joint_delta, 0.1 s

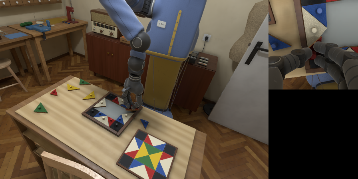R joints 115 14 -132 110 -50 12 -71, 698 -21 87, 1 0 -100, -32 -95 -1, 2, tips 0 -14 177, 15 10 177, -15 13 179. Torso joints 687. Base. Camera 1279 177 663, -76 -25 -60, -38 92 9

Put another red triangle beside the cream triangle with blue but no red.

R472533523498461480405498t500503499i500500500m500495498 B500500500
